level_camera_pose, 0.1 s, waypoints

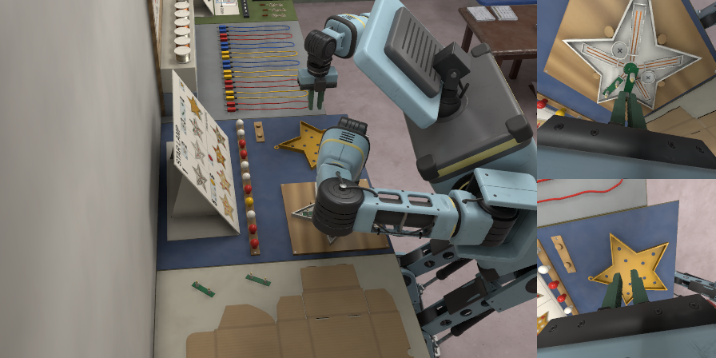R 159 1101 1567, -1 100 0, 99 1 17, 16. L 183 1144 1195, -17 98 -12, 58 0 -81, 6. Base. Camera 1222, 1 67 74, 100 -1 0
R540775642499600500599501517016 L546786549483598488558500419006 B500500500

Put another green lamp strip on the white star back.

R540775642500600500599500517016 L556786558484598487563500422000 B500499500
